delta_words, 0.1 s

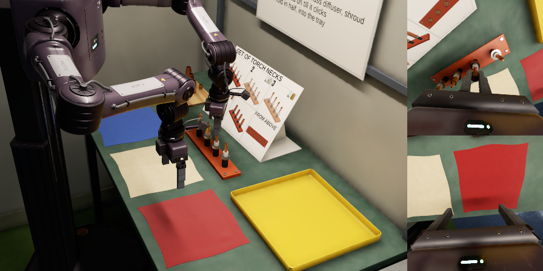R -61 810 1052, 0 100 0, 41 0 -91, 110. L 76 849 1348, 0 100 0, -19 0 -98, 15. Base. Camera 970, 2 54 84, 100 -3 0

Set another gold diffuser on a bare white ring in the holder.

R right 0 tipaway 0 L down 5 close 3 B500500500
